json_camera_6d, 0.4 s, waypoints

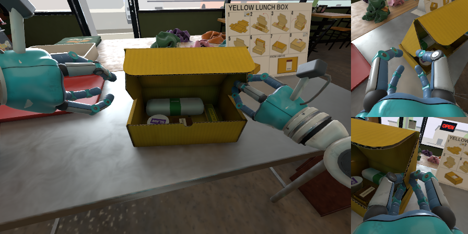R 152 -72 317, -44 -61 65, 74 16 65, 3, tips 0 -9 123, 10 0 122, 0 7 122, -11 0 124. L -142 -63 262, 47 -18 86, 79 -35 -50, 39, tips 0 27 123, 27 0 123, 0 -26 123, -26 0 123. Base. Head 0 42. Camera 290, 0 -74 -67
{"right": {"position": [0.152, -0.072, 0.317], "rotation": [0.507, -0.773, -0.382, 0.740, 0.162, 0.653], "gripper": 0.003, "thumb": [0.000, -0.009, 0.123], "index": [0.010, 0.000, 0.122], "middle": [0.000, 0.007, 0.122], "ring": [-0.011, 0.000, 0.124]}, "left": {"position": [-0.142, -0.063, 0.262], "rotation": [-0.392, -0.919, 0.029, 0.788, -0.352, -0.505], "gripper": 0.039, "thumb": [0.000, 0.027, 0.123], "index": [0.027, 0.000, 0.123], "middle": [0.000, -0.026, 0.123], "ring": [-0.026, 0.000, 0.123]}, "base": [0.000, 0.000, 0.000], "head": [0.002, 0.734]}

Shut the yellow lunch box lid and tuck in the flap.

{"right": {"position": [0.151, -0.068, 0.321], "rotation": [0.492, -0.791, -0.363, 0.741, 0.161, 0.652], "gripper": 0.000, "thumb": [0.000, 0.006, 0.113], "index": [-0.011, 0.000, 0.109], "middle": [-0.001, -0.014, 0.108], "ring": [0.014, 0.000, 0.107]}, "left": {"position": [-0.157, -0.092, 0.242], "rotation": [-0.440, -0.848, 0.296, 0.808, -0.517, -0.281], "gripper": 0.051, "thumb": [0.000, 0.034, 0.124], "index": [0.033, 0.000, 0.123], "middle": [0.000, -0.033, 0.123], "ring": [-0.033, 0.000, 0.123]}, "base": [0.000, 0.000, 0.000], "head": [0.002, 0.734]}
